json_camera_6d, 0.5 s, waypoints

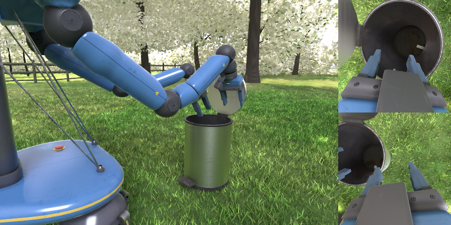R 286 -45 937, 29 82 50, 82 6 -57, 64. L 180 -10 1086, 42 87 28, -65 50 -57, 64. Camera 610, 0 -98 -21
{"right": {"position": [0.286, -0.045, 0.937], "rotation": [0.497, -0.573, 0.652, 0.818, 0.057, -0.573], "gripper": 0.064}, "left": {"position": [0.180, -0.010, 1.086], "rotation": [0.632, -0.057, -0.773, -0.654, 0.497, -0.571], "gripper": 0.064}}

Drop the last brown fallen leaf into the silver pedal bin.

{"right": {"position": [0.286, -0.045, 0.937], "rotation": [0.496, -0.577, 0.649, 0.817, 0.057, -0.573], "gripper": 0.064}, "left": {"position": [0.104, -0.043, 1.105], "rotation": [0.633, -0.054, -0.772, -0.655, 0.494, -0.572], "gripper": 0.064}}
